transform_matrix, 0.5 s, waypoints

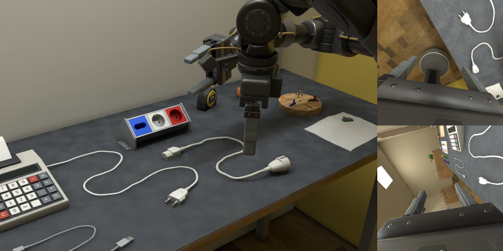R 595 -231 232, 54 83 -17, -10 -14 -98, 72. L 457 12 224, 0 0 -100, 0 -100 0, 110. Camera 475 777 614, 11 -89 -45, -99 -14 3
right matrix: 0.837 -0.099 0.538 0.595 -0.547 -0.143 0.825 -0.231 -0.005 -0.985 -0.174 0.232; gripper: 0.072
left matrix: 1.000 0.000 -0.001 0.457 0.000 -1.000 0.001 0.012 -0.001 -0.001 -1.000 0.224; gripper: 0.110

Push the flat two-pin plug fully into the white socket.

right matrix: 0.701 0.554 0.450 0.585 -0.028 -0.609 0.793 -0.161 0.713 -0.568 -0.411 0.152; gripper: 0.032
left matrix: 1.000 0.000 -0.001 0.458 0.000 -1.000 0.000 0.013 -0.001 0.000 -1.000 0.224
